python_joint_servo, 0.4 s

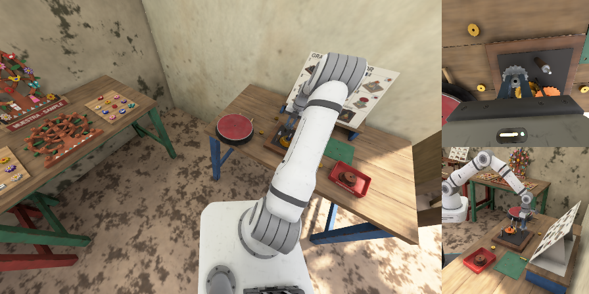R joints 28 46 85 0 49 9, 605 -287 103, 0 0 -100, -60 -80 0, 17. Torso joints 539. Base. Camera -3 147 740, 58 -2 -81, -4 -100 0
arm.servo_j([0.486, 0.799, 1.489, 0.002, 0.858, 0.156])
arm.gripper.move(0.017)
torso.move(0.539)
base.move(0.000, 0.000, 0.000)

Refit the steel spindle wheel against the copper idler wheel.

arm.servo_j([0.486, 0.763, 1.483, 0.003, 0.900, 0.155])
arm.gripper.move(0.000)
